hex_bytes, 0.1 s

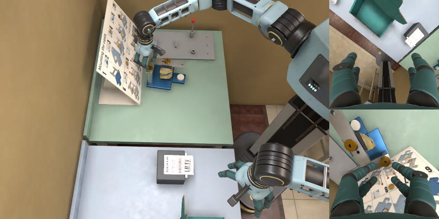R -57 971 752, 0 100 0, -56 0 -83, 33, tips 19 -24 131, 19 25 131, -19 24 131, -19 -24 131. L 227 754 163, 0 100 0, -63 0 78, 112, tips 19 66 131, 19 -66 131, -19 -66 131, -19 66 131. Camera 1139, 2 88 47, 100 -2 0

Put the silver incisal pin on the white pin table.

82F6DB7987FA80571CB61800800800800800800800800800800800800800801800800800801000800800800800800800800800800800800800
